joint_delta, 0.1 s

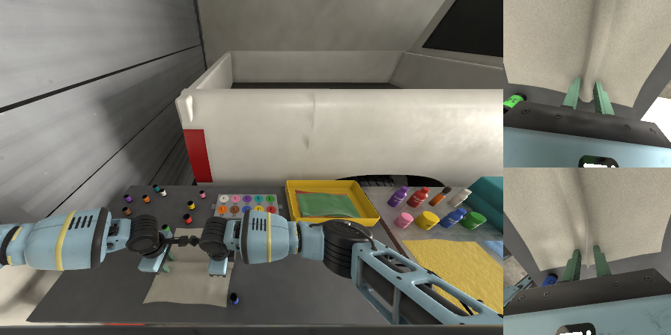R joints 68 -2 -91 82 57 -86 -2, 342 93 14, 0 0 -100, 100 -4 0, 24. L joints 85 57 -112 114 65 -63 -28, 350 286 13, 0 1 -100, -100 5 0, 26. Torso joints 500. Base. Head 0 40. Camera 121 -1 635, 77 0 -64, 0 -100 0

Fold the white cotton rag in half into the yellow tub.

R500501500499499502499497 L499498500497499501500497 B500500500 E500500
